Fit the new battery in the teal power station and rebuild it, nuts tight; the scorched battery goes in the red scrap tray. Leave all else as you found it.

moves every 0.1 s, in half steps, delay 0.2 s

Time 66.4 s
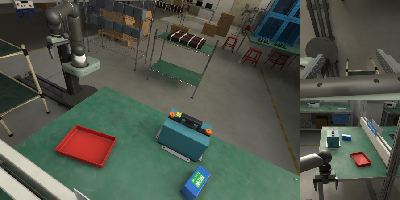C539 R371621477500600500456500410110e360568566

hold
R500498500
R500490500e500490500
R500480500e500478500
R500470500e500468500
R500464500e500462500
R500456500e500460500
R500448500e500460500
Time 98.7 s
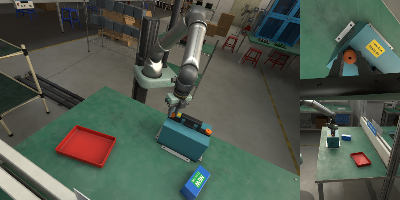C539 R548624372500600500584500554025e558524452

R500500500500392500500
R500500500500392500500
R500500500500392500500
R500500500500390500500
R500500500500392500500
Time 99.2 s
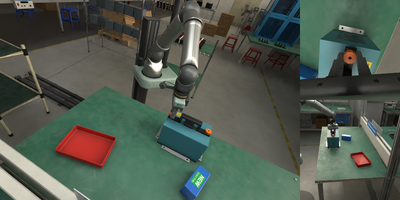C539 R548624372500600500496500600025e549521451

R500500500500392500500
R500500500500392500500
R500500500500392500500
R500500500500392500500
R500500500500392500500
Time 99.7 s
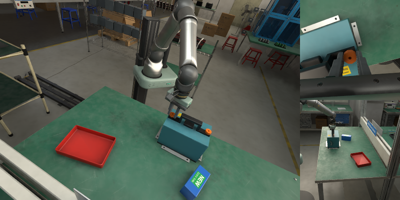C539 R548624372500600500416500555025e543520451

R500500500500392500500
R500500500500392500500
R500500500500392500500
R500500500500392500500
R500500500500392500500
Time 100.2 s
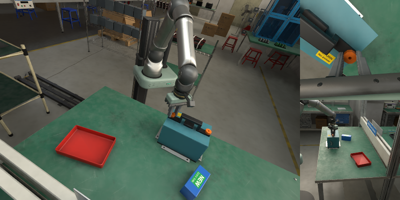C539 R548624372500600500411500455025e536519449

R500500500500392500500
R500500500500392500500
R500500500500392500500
R500500500500392500500
R500500500500392500500
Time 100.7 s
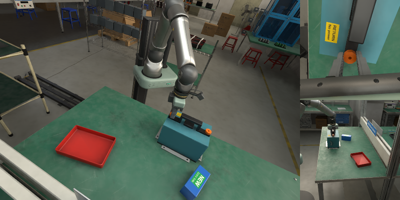C539 R548624372500600500505500400025e527520448

R500500500500392500500
R500500500500392500500
R500500500500392500500
R500500500500396500500
R500500500500416500500
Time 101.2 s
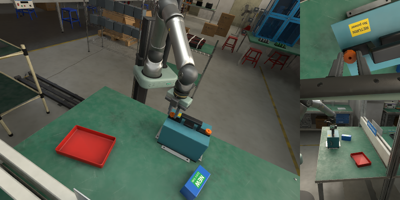C539 R548624372500600500589500454025e520521446

R500500500500440500511
R500500500500468500500
R500500500500490500500
hold
hold
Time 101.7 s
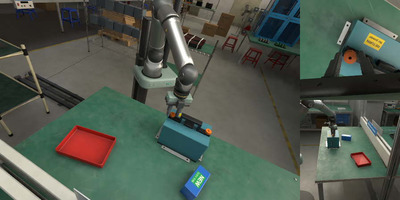C539 R548624372500600500599500511036e516522446

hold
R500500500500524500500
R500500500500550500500
R500500500500576500500
R500500500500598500500
R500498500500606500500
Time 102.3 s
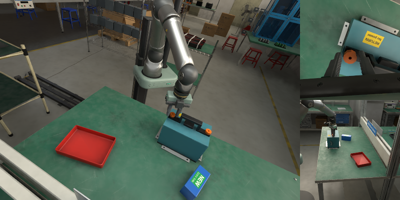C539 R548624372500600500600500493036e518522446

R500500500500608500500
R500500500500608500500
R500500500500608500500
R500500500500608500500
R500500500500608500500
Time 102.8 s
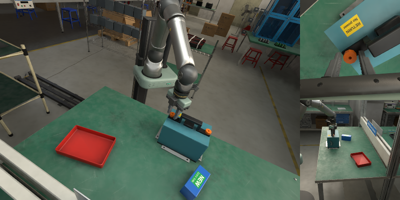C539 R548624372500600500547500412036e525520447

R500500500500608500500
R500500500500608500500
R500500500500608500500
R500500500500608500500
R500500500502608500500
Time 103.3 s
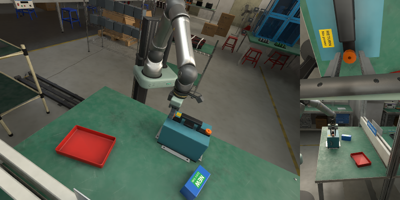C539 R548624372500600500447500415036e532519449

R500500500502608500500
R500500500500608500500
R502500500500606500500
R500502500500608500500
R500502500500608500500
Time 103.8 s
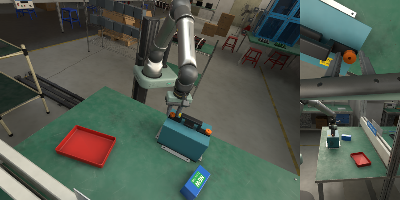C539 R548623372500600500401500514036e540520450

R500500500500608500500
R500500500500608500500
R500500500500608500500
R500500500500608500500
R500500500500608500500
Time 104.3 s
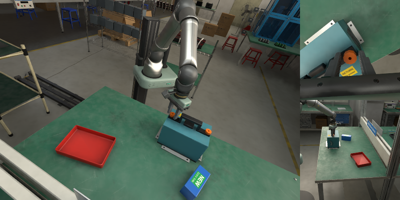C539 R548624372500600500453500588036e546520451

R500500500500608500500
R500500500500608500500
R500500500500608500500
R500500500502608500500
R500500500502604500500
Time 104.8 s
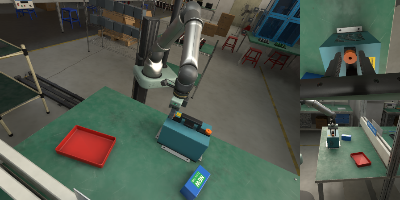C539 R548624372500600500561500579036e556523452

R500500500500584502500
R500500500500556502464
R500500500500510500500
R500502500500464500500
R500500500500428500500
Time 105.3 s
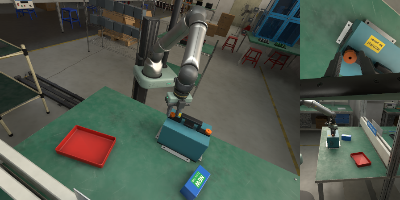C539 R548624372500600500599500516026e561525452

R500500500500406500500
R500500500500398500500
R500500500500398500500
R500500500500398500500
R498500500500398500500
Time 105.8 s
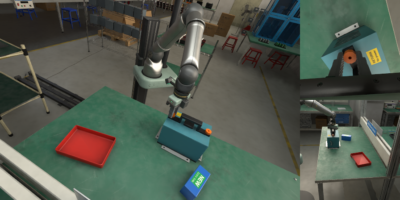C539 R548624372500600500559500581025e554522452

R498500500500398500500
R498500500500398500500
R498502500500398500500
R498502500500398500500
R498502500500398500500
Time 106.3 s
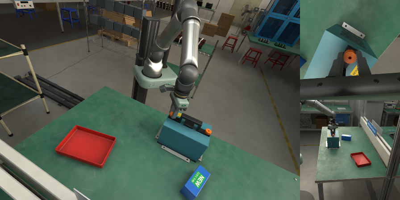C539 R548623372500600500465500594025e546520451

R498502500500398500500
R498502500500398500500
R498502498500398500500
R498502498500398500500
R500502498500398500500
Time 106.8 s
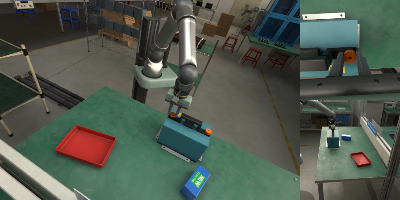C539 R548623372500600500405500531025e540519450

R500502500500398500500
R500502500500398500500
R500502500500398500500
R500502500500398500500
R500502500500398500500
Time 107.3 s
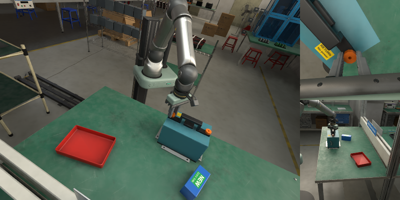C539 R548623372500600500428500430025e533519449

R500502500500400500500
R500502500500420500500
R500500500500444500500
R500498500500470500500
R500496500
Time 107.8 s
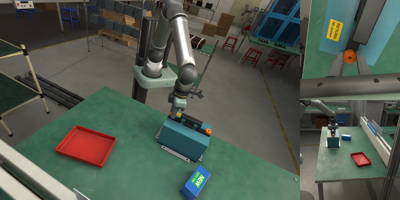C539 R548623372500600500507500400025e527520448

R500492498
R500492498
R500496500500500500500
hold
hold
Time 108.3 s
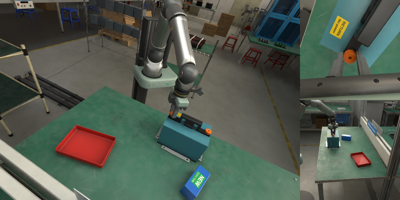C539 R548622372500600500515500401025e527520448

hold
R500482500
R500464500
R496462499500508500500
R491472494500516500500
R486488489500526500500
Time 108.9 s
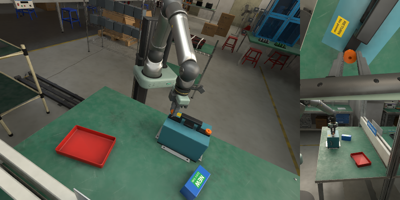C539 R548617372500600500514500401025e527518451

R482500488500534500500
R480508488500536500500
R481510486500536500500
R481510486500538500500
R480508488500538500500
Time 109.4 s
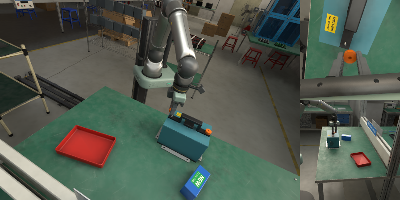C539 R543616369500600500486500401025e527519449

R480508488500538500500
R481510486500536500500
R482510486500536500500
R480508488500538502500
R480508488500538500500
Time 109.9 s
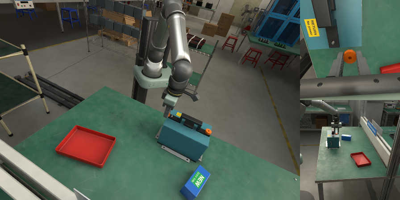C539 R538618365500600500454500411025e527521447

R481508486500536500500
R481508486500536500500
R480510488500536500500
R480510488500538500500
R480508488500538500500
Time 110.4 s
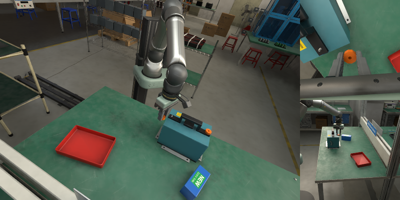C539 R532620361500600500423500436025e528524443

R480508488500536500500
R481510486500536500500
R481512486500536500500
R482512488500536500500
R480514488500538502500
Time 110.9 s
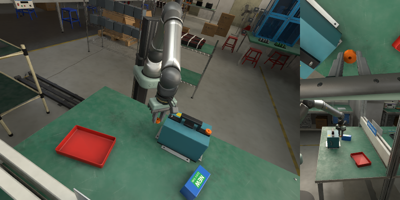C539 R527623357500600500405500468025e528527439

R481518486500538500500
R481524486500536500500
R480528488500536500500
R481534486498538500500
R480544488498538500500
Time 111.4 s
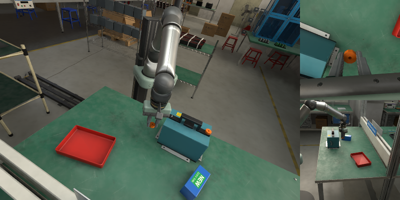C539 R522628354500600501400500500025e529530435

R480562488500536500500
R482578488500534500500
R486592489500528500500
R489596492500520500500
R495584495500510502500
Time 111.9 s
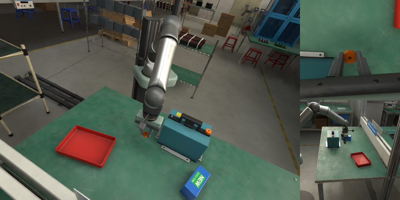C539 R516645350500600500407500537025e529541425

R498562500
R500540500498502500500
R500522500
R500508500
R502504502500498500513
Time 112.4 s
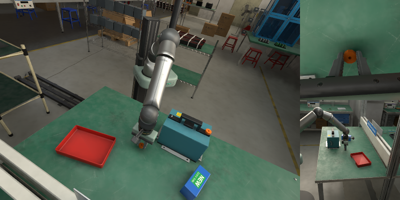C539 R515664349500600500410500544025e529549419

hold
R500502500
hold
hold
hold
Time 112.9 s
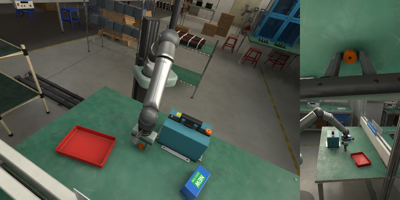C539 R515664349500600500410500544038e529550419

R500482500
R500462500
R502438500
R508420500
R520410500
R533408501
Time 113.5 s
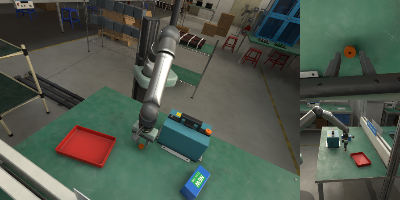C539 R515654349500600500410500544038e529543424

R547416500
R561424501
R573434501
R579442502
R585450502
